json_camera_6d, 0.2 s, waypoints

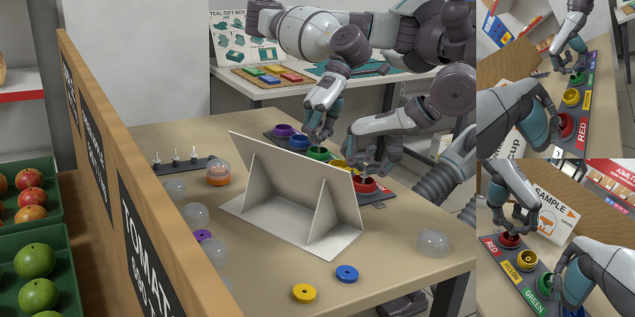R 195 -40 1084, -8 93 36, -71 20 -68, 0, tips 24 46 132, 28 67 135, 9 55 79. L 265 31 941, -11 88 46, 90 29 -33, 0, tips 24 -46 133, 28 -67 135, 9 -55 79. Base. Camera 477, 1 -90 -43
{"right": {"position": [0.195, -0.040, 1.084], "rotation": [0.703, 0.308, -0.641, -0.707, 0.200, -0.679], "gripper": 0.000, "thumb": [0.024, 0.046, 0.132], "index": [0.028, 0.067, 0.135], "middle": [0.009, 0.055, 0.079]}, "left": {"position": [0.265, 0.031, 0.941], "rotation": [0.426, -0.382, 0.820, 0.899, 0.286, -0.333], "gripper": 0.000, "thumb": [0.024, -0.046, 0.133], "index": [0.028, -0.067, 0.135], "middle": [0.009, -0.055, 0.079]}, "base": [0.000, 0.000, 0.000]}

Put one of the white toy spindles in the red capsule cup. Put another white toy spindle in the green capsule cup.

{"right": {"position": [0.195, -0.035, 1.087], "rotation": [0.703, 0.308, -0.641, -0.706, 0.199, -0.679], "gripper": 0.000, "thumb": [0.026, 0.050, 0.131], "index": [0.028, 0.063, 0.133], "middle": [0.009, 0.056, 0.079]}, "left": {"position": [0.265, 0.036, 0.944], "rotation": [0.425, -0.381, 0.821, 0.898, 0.286, -0.333], "gripper": 0.000, "thumb": [0.025, -0.050, 0.131], "index": [0.028, -0.063, 0.133], "middle": [0.009, -0.055, 0.079]}, "base": [0.000, 0.000, 0.000]}
